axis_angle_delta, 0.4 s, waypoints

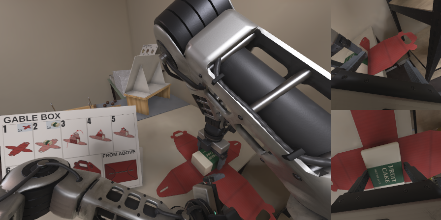R 353 -332 38, 1 -9 -100, -99 -13 0, 96. L 212 -273 40, 13 -90 -42, -74 20 -64, 110. Base. Head -22 29. Camera 124 -34 448, 81 -33 -48, -38 -93 0

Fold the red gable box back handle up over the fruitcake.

right position: 0.1 -0.7 1.1; rotation: 0.32 0.94 0.08 0.2; gripper: 11.0
left position: 0.0 0.1 0.0
base: 0.0 0.0 0.0
